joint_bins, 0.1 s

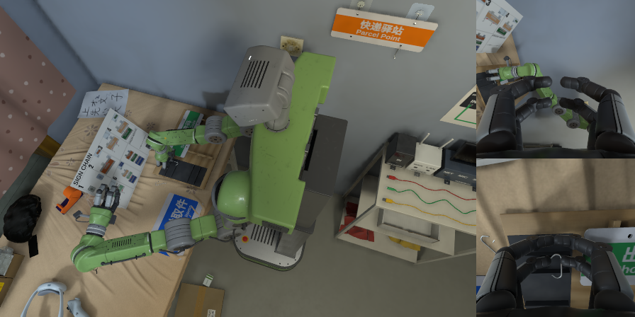R joints -15 28 24 26 153 88 -99, 615 -61 23, 9 1 -100, -3 -100 -1, 0, tips 18 -8 131, 18 5 131, -18 15 131, -18 -15 131. L joints 32 16 61 24 148 -145 145, 576 231 437, 19 -98 -7, -22 -11 97, 11, tips 18 14 131, 18 -13 131, -18 -13 131, -18 14 131. Torso joints 754. Base. Camera -43 409 1416, 19 -38 -90, -95 -31 -7

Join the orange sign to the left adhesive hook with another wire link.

128 126 132 129 127 131 127 0 128 127 128 128 128 128 128 128 128 128 128 128 128 128 128 128 128 128 128 21 128 128 128 128 128 128 128 128 128 128 128 128 128 128 128 128
